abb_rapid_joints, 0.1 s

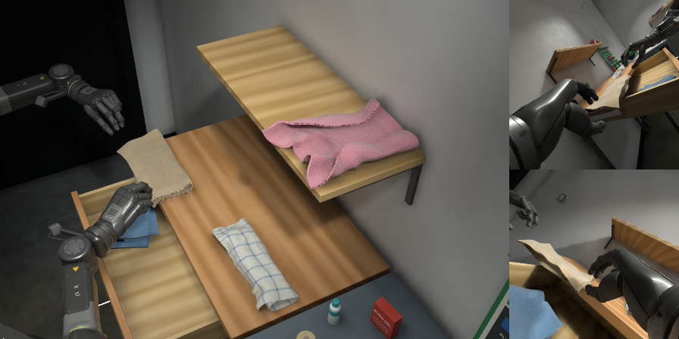R joints 58 34 -84 114 -41 -47 94, 519 37 818, 67 43 -60, 51 32 80, 20, tips 15 30 124, 24 64 125, 6 64 125, -10 40 66, -22 39 60. L joints 35 53 -16 67 -44 73 92, 537 351 812, 31 -64 -71, -31 63 -71, 45, tips 15 -17 124, 24 -77 125, 6 -77 125, -10 -40 66, -21 -39 60. Torso joints 190. Base. Camera 348 -911 1771, 32 66 -68, 89 -45 -1
T_ROB_R: MoveAbsJ [57.9,33.6,-84.4,113.7,-40.6,-46.8,93.7], vmax, fine, tool0;
T_ROB_R: g_MoveTo 19.5;
T_ROB_R: Set_thumb [15.2,29.6,124.4];
T_ROB_R: Set_index [23.7,64.0,125.0];
T_ROB_R: Set_middle [6.3,64.2,125.1];
T_ROB_R: Set_ring [-10.2,40.0,65.8];
T_ROB_R: Set_little [-21.6,39.3,59.5];
T_ROB_L: MoveAbsJ [34.9,53.1,-16.2,67.1,-43.9,72.8,92.1], vmax, fine, tool0;
T_ROB_L: g_MoveTo 44.9;
T_ROB_L: Set_thumb [14.8,-16.6,124.3];
T_ROB_L: Set_index [23.9,-76.5,125.1];
T_ROB_L: Set_middle [6.4,-76.6,125.2];
T_ROB_L: Set_ring [-9.8,-40.1,66.0];
T_ROB_L: Set_little [-21.1,-38.6,59.8];
Set_torso [189.7];
Set_base [0.0,0.0,0.0];

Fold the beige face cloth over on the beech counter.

T_ROB_R: MoveAbsJ [57.9,33.7,-84.4,113.7,-40.7,-46.7,93.8], vmax, fine, tool0;
T_ROB_R: g_MoveTo 19.8;
T_ROB_R: Set_thumb [15.1,29.7,124.5];
T_ROB_R: Set_index [23.7,64.0,125.1];
T_ROB_R: Set_middle [6.4,64.2,125.1];
T_ROB_R: Set_ring [-10.3,40.1,65.0];
T_ROB_R: Set_little [-21.4,39.3,59.6];
T_ROB_L: MoveAbsJ [44.6,49.5,-21.3,57.0,-47.3,81.6,90.2], vmax, fine, tool0;
T_ROB_L: Set_thumb [14.8,-16.4,124.3];
T_ROB_L: Set_index [23.9,-76.4,125.1];
T_ROB_L: Set_middle [6.4,-75.9,125.2];
T_ROB_L: Set_ring [-9.9,-40.1,65.5];
T_ROB_L: Set_little [-20.8,-38.6,59.8];
